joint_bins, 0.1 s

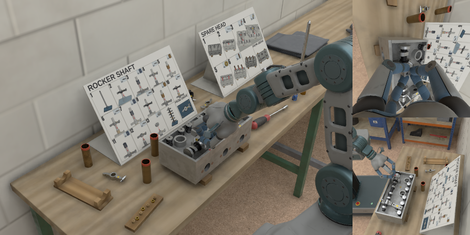R joints 115 -87 9 128 -6 3 31, 420 -329 172, 61 -19 -77, 39 -77 50, 9, tips 0 -18 156, 9 0 152, 0 10 152, -22 0 157. Torso joints 594. Base. Camera 34 570 908, 39 -72 -57, -89 -46 -1

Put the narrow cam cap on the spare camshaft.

128 128 128 128 128 127 128 0 128 128 128 128 128 128 128 128 128 128 128 128 128 128 128 128
